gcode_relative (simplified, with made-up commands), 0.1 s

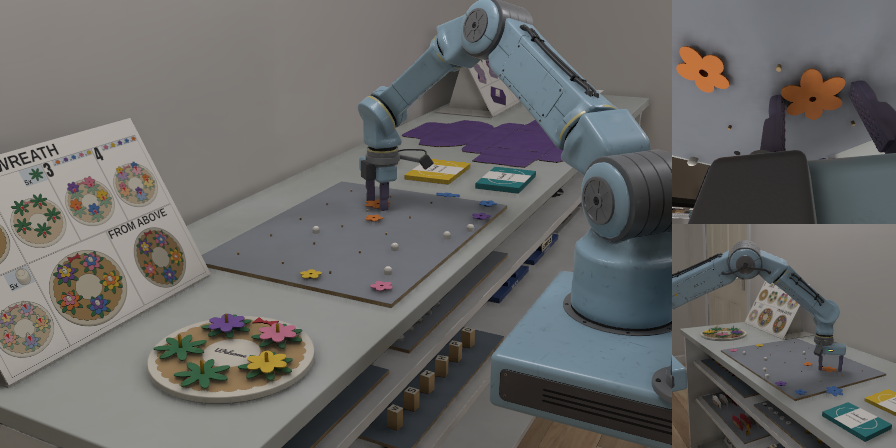R 609 -305 21, 0 1 -100, 78 -62 -1, 58. Base. Camera -142 1138 563, 48 -81 -34, -86 -51 -3

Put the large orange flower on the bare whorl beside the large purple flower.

G91 G1 X0.1 Y0.0 Z0.9 A0.0 B0.0 C0.0 S18.1
